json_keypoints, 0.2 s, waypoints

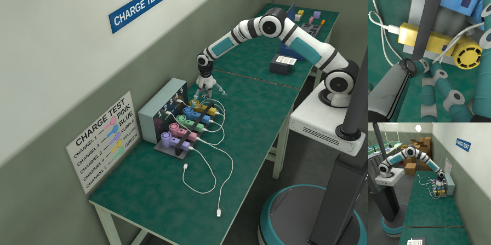R 688 108 113, 0 0 -100, 90 -43 0, 0, tips 0 -9 148, 97 -31 142, 6 3 150, -5 3 150, -99 -32 140. Base. Camera -248 1257 1218, 53 -54 -65, -75 -65 -7
{"arm": {"points": [687.3, 108.1, 233.2, 678.8, 112.0, 113.1, 696.8, 103.4, 113.2], "thumb": [0.0, -8.5, 147.8], "index": [96.6, -31.4, 141.6], "middle": [5.9, 3.0, 150.0], "ring": [-5.0, 2.9, 149.6], "little": [-99.2, -32.0, 140.3]}, "base": [0.0, 0.0, 0.000]}

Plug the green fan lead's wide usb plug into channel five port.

{"arm": {"points": [691.2, 113.5, 249.0, 680.2, 118.5, 129.0, 702.4, 107.5, 129.1], "thumb": [0.0, 6.6, 138.8], "index": [93.3, -30.4, 143.9], "middle": [-6.1, -8.6, 142.2], "ring": [6.0, -8.0, 141.7], "little": [-95.2, -31.0, 142.3]}}
